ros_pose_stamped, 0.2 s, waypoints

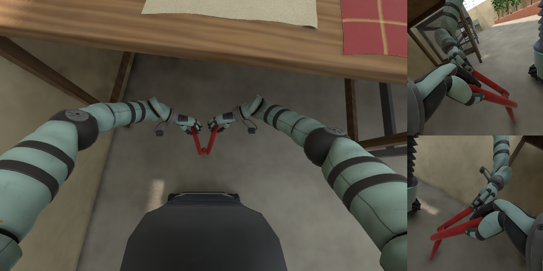R 512 -51 313, -34 31 -89, 13 95 28, 16, tips 12 25 104, 18 53 105, 3 54 105. L 502 42 311, -36 -27 -89, -17 96 -23, 14, tips 12 -25 104, 17 -49 105, 2 -54 105. Base. Head 0 46. Camera 327 0 1014, 23 0 -97, 0 -100 0
right_pose: {position: {x: 0.5122, y: -0.0513, z: 0.3126}, orientation: {x: -0.040, y: -0.971, z: -0.152, w: 0.181}}
right_gripper: {position: 0.0162}
right_thumb: {thumb_x: 0.0125, thumb_y: 0.0251, thumb_z: 0.1043}
right_index: {index_x: 0.0176, index_y: 0.0534, index_z: 0.1047}
right_middle: {middle_x: 0.0034, middle_y: 0.0545, middle_z: 0.1047}
left_pose: {position: {x: 0.5018, y: 0.0418, z: 0.3110}, orientation: {x: 0.062, y: -0.971, z: 0.128, w: 0.192}}
left_gripper: {position: 0.0139}
left_thumb: {thumb_x: 0.0119, thumb_y: -0.0247, thumb_z: 0.1039}
left_index: {index_x: 0.0172, index_y: -0.0487, index_z: 0.1046}
left_middle: {middle_x: 0.0023, middle_y: -0.0536, middle_z: 0.1050}
base: {forward: 0.0000, left: 0.0000, turn_left: 0.000}
head: {pan: 0.001, tilt: 0.799}

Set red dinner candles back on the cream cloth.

right_pose: {position: {x: 0.5126, y: -0.0512, z: 0.3127}, orientation: {x: -0.040, y: -0.971, z: -0.152, w: 0.181}}
right_gripper: {position: 0.0009}
right_thumb: {thumb_x: 0.0137, thumb_y: 0.0412, thumb_z: 0.0992}
right_index: {index_x: 0.0171, index_y: 0.0428, index_z: 0.1006}
right_middle: {middle_x: 0.0035, middle_y: 0.0477, middle_z: 0.1018}
left_pose: {position: {x: 0.5018, y: 0.0418, z: 0.3112}, orientation: {x: 0.062, y: -0.971, z: 0.129, w: 0.192}}
left_gripper: {position: 0.0003}
left_thumb: {thumb_x: 0.0113, thumb_y: -0.0371, thumb_z: 0.1006}
left_index: {index_x: 0.0169, index_y: -0.0459, index_z: 0.1036}
left_middle: {middle_x: 0.0042, middle_y: -0.0424, middle_z: 0.0996}
base: {forward: 0.0002, left: 0.0000, turn_left: 0.000}
